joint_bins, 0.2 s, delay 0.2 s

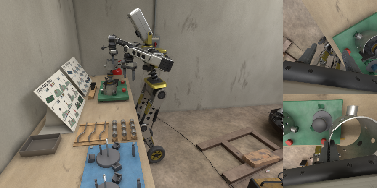R joints 110 31 -88 114 -69 94 -98, 345 -76 240, -1 0 -100, 4 -100 0, 3. L joints 94 84 -74 134 -76 104 -92, 290 310 205, 0 1 -100, 60 -80 0, 71. Torso joints 426. Base. Camera 562 1429 571, -29 -87 -40, -95 31 1

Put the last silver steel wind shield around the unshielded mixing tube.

119 109 121 110 117 120 126 0 128 128 128 128 128 128 129 163 128 128 128 128
